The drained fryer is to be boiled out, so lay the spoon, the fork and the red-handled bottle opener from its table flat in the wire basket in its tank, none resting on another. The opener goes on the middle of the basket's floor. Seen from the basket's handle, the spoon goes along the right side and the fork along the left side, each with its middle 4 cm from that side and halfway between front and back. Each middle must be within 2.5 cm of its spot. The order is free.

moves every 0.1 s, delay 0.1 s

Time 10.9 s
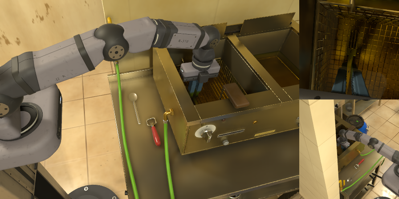C548 R538668399496600499597505525011e473581370

hold
R500502499
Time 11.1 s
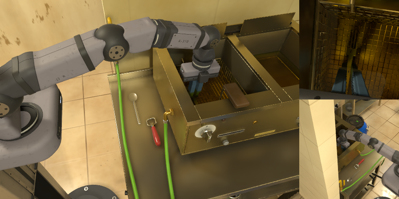C548 R538668399496600499597505525011e473581370

R500503500
R500503500
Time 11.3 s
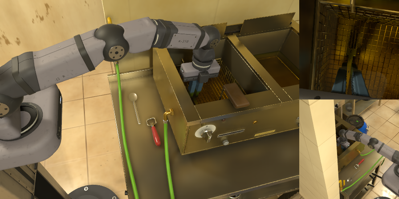C548 R538668399496600499597505525011e473581370

R500503500
R500503500
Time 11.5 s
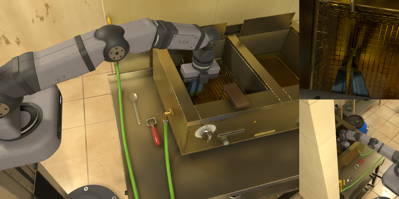C548 R538669399495600499597505525011e473582370

R500503500
hold
